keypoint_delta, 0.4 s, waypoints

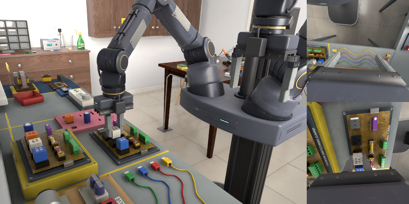R -112 349 666, 0 100 0, 81 0 58, 27. L 238 150 508, 0 100 0, 60 0 -80, 110. Base. Camera 414, 1 35 94, 100 -3 0

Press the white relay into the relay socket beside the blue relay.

R501519500521499515477499485 L500500500 B500500500
